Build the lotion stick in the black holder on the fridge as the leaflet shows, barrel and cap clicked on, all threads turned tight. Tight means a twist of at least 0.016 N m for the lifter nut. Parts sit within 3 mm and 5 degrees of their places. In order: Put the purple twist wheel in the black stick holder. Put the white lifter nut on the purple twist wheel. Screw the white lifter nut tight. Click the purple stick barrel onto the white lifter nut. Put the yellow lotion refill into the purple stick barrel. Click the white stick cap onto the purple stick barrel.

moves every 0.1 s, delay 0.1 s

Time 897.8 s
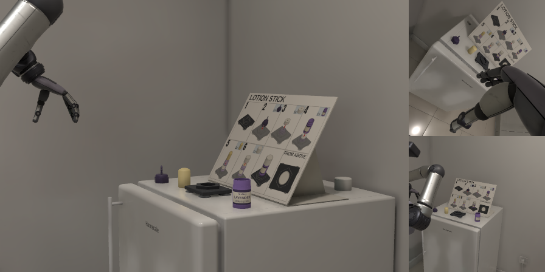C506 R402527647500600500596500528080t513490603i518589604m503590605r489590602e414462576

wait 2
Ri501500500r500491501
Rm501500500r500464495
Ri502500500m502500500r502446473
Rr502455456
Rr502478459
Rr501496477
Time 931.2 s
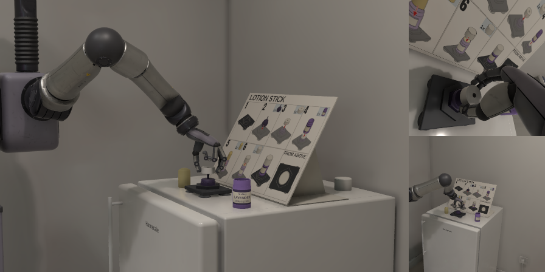C506 R502562661501600500600499494038t513514605i520565606m506565605r491534555e441477610

R499498499500484500500e491471521
R500498499500484500500e493480516
R499499500500484500500e495485513
R500499501500484500500e496487513
R499500502500473500500
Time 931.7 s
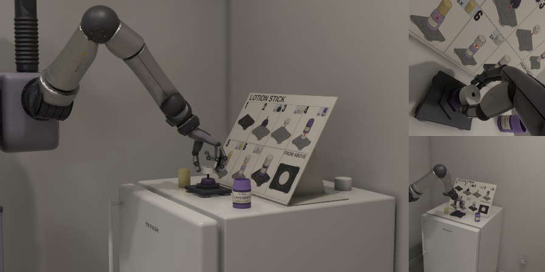C506 R502561660501600500598500518038t513514605i520565606m506565605r491534555e438468617

R499500501500458500500
R500499501500444500500e509479552
R500498502500437500500
R498498503500434501500
R497500501499433501500e529515530
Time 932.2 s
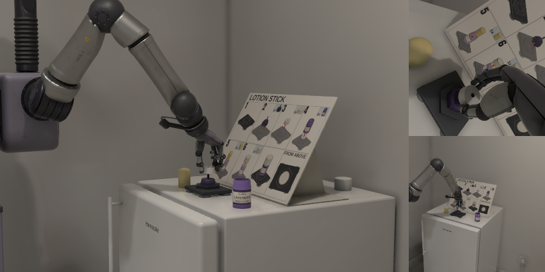C506 R502561661501600499559500581038t513514605i520565606m506565605r491534555e442462634

R497500499500433501500
R497500500500432501500e533526529
R497499501500433501500e533529539
R498499501499433501500e531532548
R498499501500433501500e527535555
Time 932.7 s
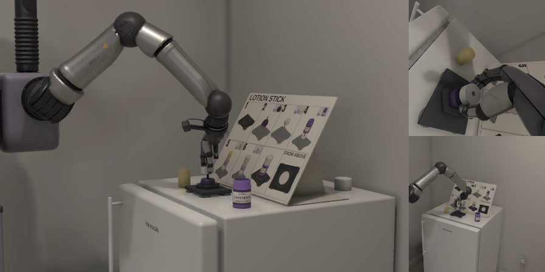C506 R502561660502600499465501594038t513514605i520565606m506565605r491534555e455472648

R498499501500433501500e521536555
R498500502500446502500
R498500503500468501500e507518526
R498499501500487501500
hold
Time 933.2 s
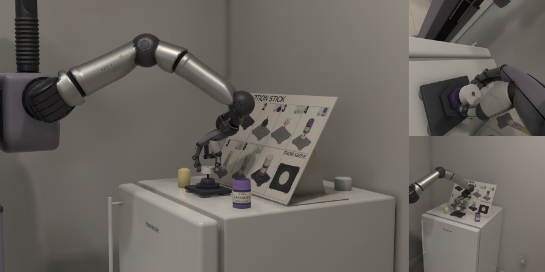C506 R502562661500600500414500552038t513514605i520565606m506565605r491534555e460483664

hold
hold
R499499501500502500500t500505500i500494500m500495500
R499499501500505500500
R499499500500509499500t499505500i500494500m500495500
R499499500500516499500t499500500i500498500m500495500
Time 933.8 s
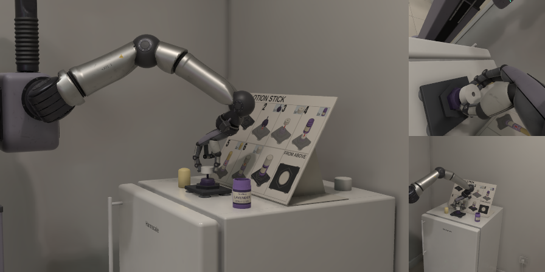C506 R502562661500600500417500555031t513517605i520561606m506561605r491534555e460482664

R499499501500532499500t500501500i499498500m500499500
R499500501500549500500t501506499i499496499m500498499
R499501501501561500500t501512498i499494499m499497499r500500498
R499501500501566500500t501514497i499493498m499495498e483473492
R499500500501568500500r500500497
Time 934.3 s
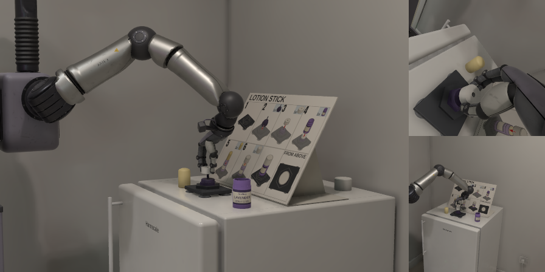C506 R502562661501600500469500595029t512517605i520559606m505559605r491534554e456475662

R499500500500568500500t501514497
R499500500500567500500r500500498
R499500500500567500500t501513497r500500498e474476513
R500500500500567500500
R499500500500567500500i500493499r500500498
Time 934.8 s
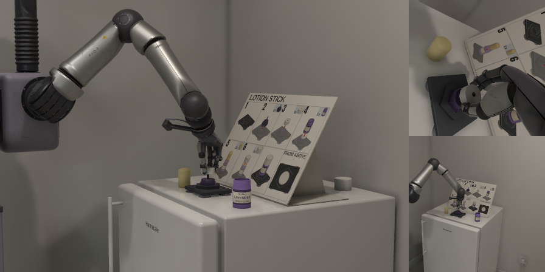C506 R502562661500600500563500578028t512518604i520559605m505559605r491534551e446464665

R499500500500567500500
R499500500500567500500r500501498
R499500500500567499500
R499500500500567499500
R499501501500567499500m500495499r500501498
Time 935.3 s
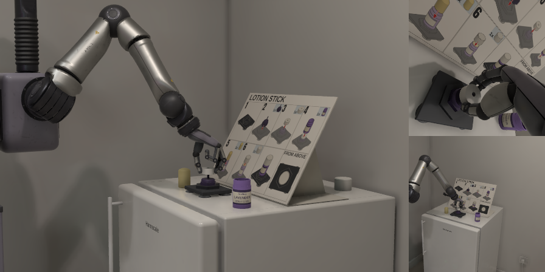C506 R502562660500600500600500491028t512518604i521559606m505559605r491535549e435462681

R499500501500568500500
R499501501500568500500e501511517
R499501501500567500500
R499501501500567500500
R499501501500567500500
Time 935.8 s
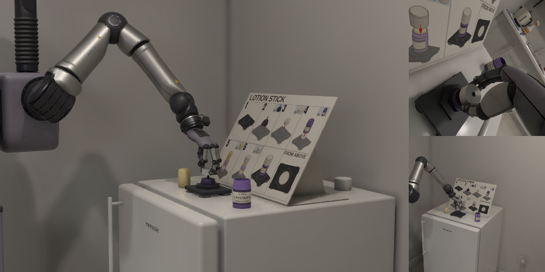C506 R502563660501600500547500412028t512518604i521559606m505559605r491536547e436467689

R499501501500567501500e529526500
R499500501500564501500
R499500501500545501500
R499500500500524500500
hold
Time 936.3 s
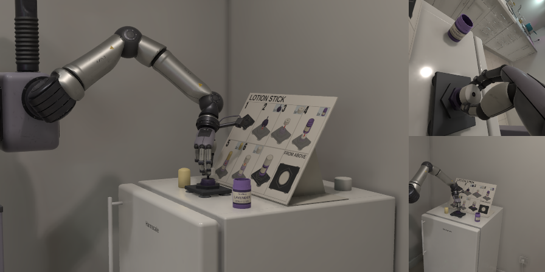C506 R502563660500600500471500404028t512518604i521559606m505559605r491536547e445476688

hold
Rt503513497i498492498r500501500
hold
R500499500500499500500t501506499i499496499m500498499
R499498500500497500500t499500500i501500500m500501500r500499500
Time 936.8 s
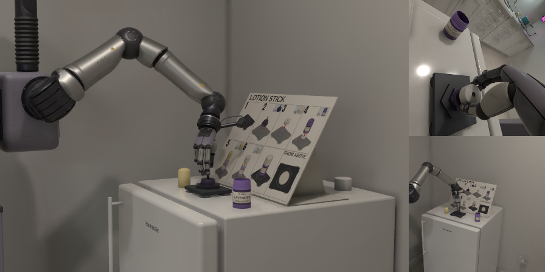C506 R502563660501600500470500405029t513517604i520559606m505559605r491536547e446476688

R499498500500493500500t499499500i501502500m500502500r500499500
R499498501500487500500t499498500i501503500m500503500
R500498501500474500500t500497500i500504500m500504500
R500498501500457500500t500497500
R499499500499443500500t500499500i500504500r500499502e474477501
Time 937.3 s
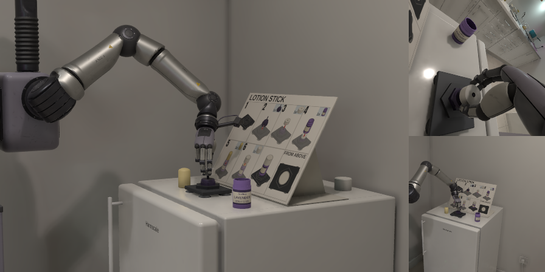C506 R502563660500600500496500400036t512514604i521563606m505563605r491535547e442473689

R499498500499436500500i499502500m500501500r500499504
R498499501500434500500i499501500r500499506
R499499502500433500500
R499499502500433500500i500499500r500499504
R499499502500433500500
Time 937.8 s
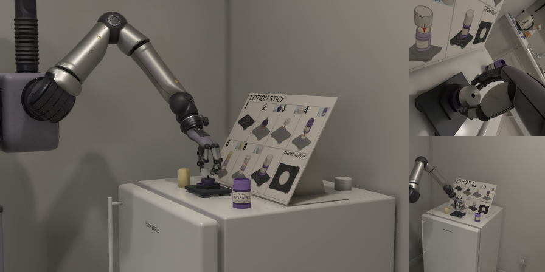C506 R502562660500600499580500439038t512514604i520565606m505564605r492534553e433464687

R499499502501433500500r500500502e509492479
R499500502501433500500
R498499502501433500500
R498500501501433500500
R499499501501433500500
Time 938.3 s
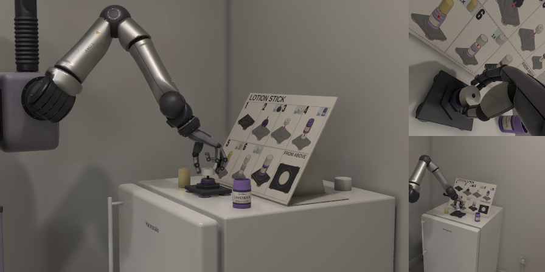C506 R502562661500600499595500533037t512514604i520565606m505564605r491534555e440461674

R499499500500433500500
R499499500500433500500
R498500500500433500500
R498500500500433500500
R498500499500433500500
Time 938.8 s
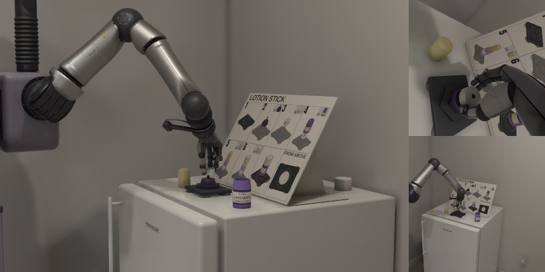C506 R502562661501600500525500597038t512514604i520565606m505564605r491534555e451468661

R498499499499433501500
R498499500499433501500
R498499500499433501500
R499500500500433500500
R499500500500445500500e510521508
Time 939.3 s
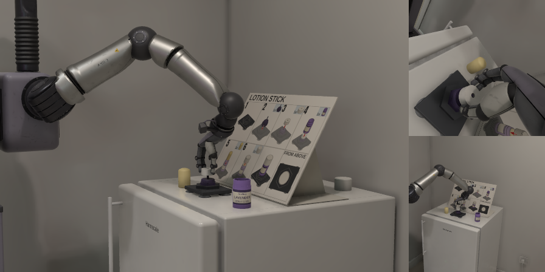C506 R502562661501600500433501574038t512514604i520565606m505564605r491534555e459480663

R499499500500466500500
hold
hold
hold
hold
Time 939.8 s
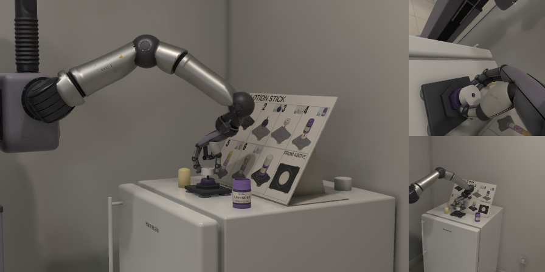C506 R502562660501600500414500551038t512514604i520565606m505564605r491534555e460483664

hold
R499499501500502501500t500504500i500495500m500496500
R499499501500505501500t500505500i500494500m500495500
R499499500500509501500i500494500
R499499500500516500500t500501500i500494500m500495500
R499500500500532500500t501503499i499497499m500499499
R499501501500549499500t501508499i499496499m500498499r500500499
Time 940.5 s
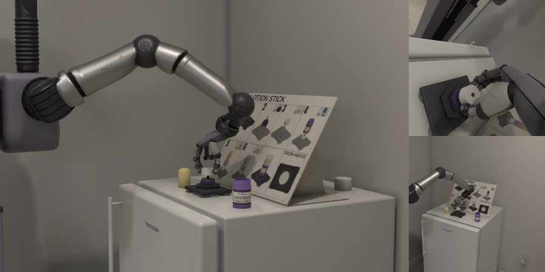C506 R502562661500600500421500562030t512516605i520559606m505560605r491534555e460482662

R500501500499562500500t501514497i499496498m500497498r500500497
R500501500500566500500i499495499m500496499e483472493
R500501501500568500500i499494499
R499500501500567500500m500495499r500500498
R499500500500567500500t501511498r500500498e475472508
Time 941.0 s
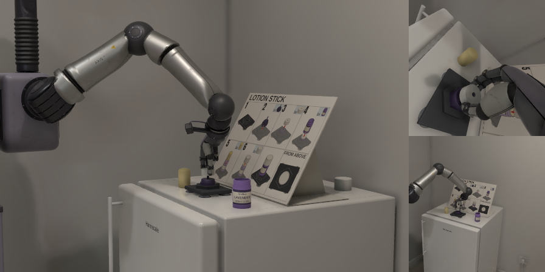C506 R502563661500600500499500600029t512518604i520559605m505560605r492534552e453471661

R500500500500567500500r500500498
R500501500500568500500
R499501500499568500500r500500498
R499501500499567500500
R499501500499567500500
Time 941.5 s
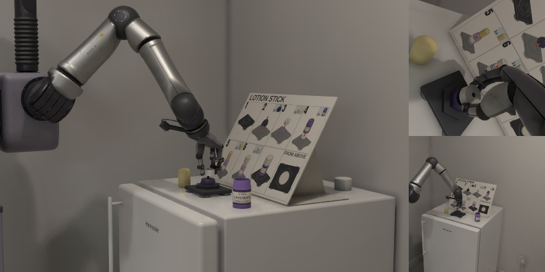C506 R502563661500600500583500556029t512517604i520559606m505559605r492534550e442462670

R499501500499567500500t501512498m500496499r500501498
R499501500499567500500
R499501500500567499500
R499501500500567499500
R499501500500567499500r500501499
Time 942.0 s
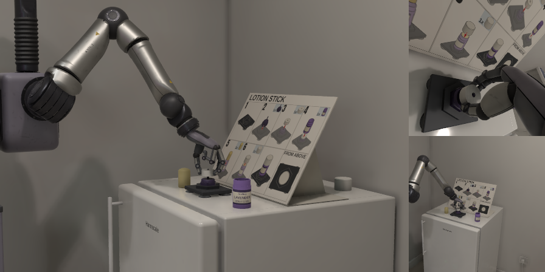C506 R502563660500600500592500462029t512517604i520559606m505559605r492535547e434464686

R498501501499568500500e508516515
R498501501499568500500
R498501501500568500500
R499501501500567500500
R499501501500563501500
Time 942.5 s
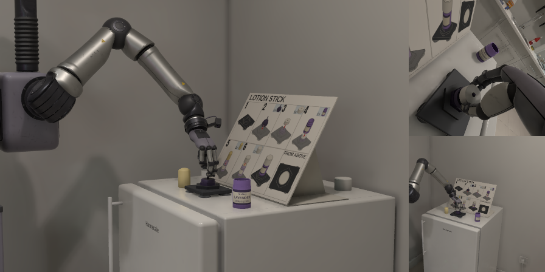C506 R502564660501600500519500402029t512518604i520559606m505559605r491536546e440472691

R499501501500545501500
R499500500500524501500
hold
hold
hold
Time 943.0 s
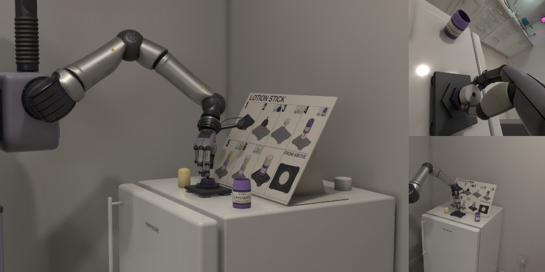C506 R501564660500600500469500405029t513518604i520559606m505560605r491536546e446478689

R500499500500498500500t500508498i500495499m500497499
R500498500500495500500t500503500i500498500m500499500
R500498500500489500500t500499500i500501500m500501500
R500498499500481500500t500498500i499502500m500502500
R500499499500465499500t500497500i499504500m500503500e483484502
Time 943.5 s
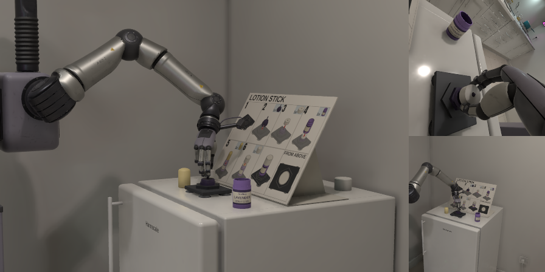C506 R502564660499600500479500402032t512516605i520561606m505561605r491536546e444476690

R500499499500450499500t500497500m500503500
R499498500500439500500
R498498501500434500500
R498499501500432500500i500502500r500499502
R499499502500432500500r500499504
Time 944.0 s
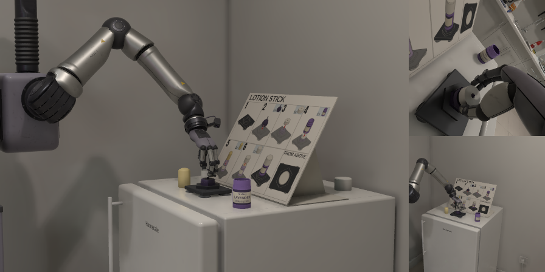C506 R502563660500600500558500419038t512513605i519564606m505564605r492536547e435467689

R499499502500433500500r500499504
R499499502501433500500t500501500i500500499m500501500r500499505e506488477
R499499502501433500500r500499505
R498500502501433500500
R499500502501433500500r500500503
